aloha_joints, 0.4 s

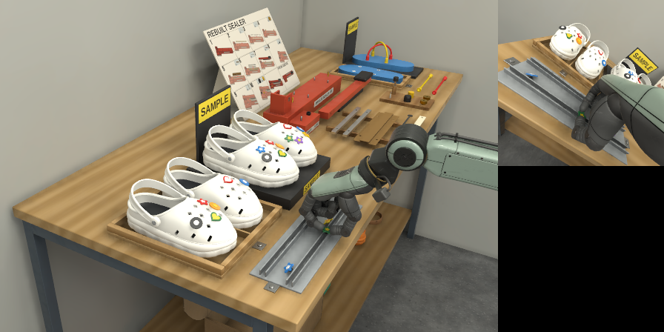R joints -15 -12 105 -5 -54 8, 494 115 -6, 4 1 -100, 99 15 4, 4, tips 22 38 128, 24 69 131, 8 52 81, -14 50 72. Torso joints 771. Base. Camera 76 963 644, 52 -71 -47, -80 -60 2
[-0.262, -0.207, 1.838, -0.089, -0.946, 0.140, 0.03, 0.022, 0.038, 0.128, 0.024, 0.069, 0.131, 0.008, 0.052, 0.081, -0.014, 0.050, 0.072, 0.771, 0.000, 0.000, 0.000]

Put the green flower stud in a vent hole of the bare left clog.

[-0.289, -0.184, 1.868, -0.130, -0.995, 0.186, 0.00, 0.023, 0.040, 0.128, 0.025, 0.067, 0.129, 0.008, 0.053, 0.081, -0.014, 0.049, 0.072, 0.772, 0.000, 0.000, 0.000]
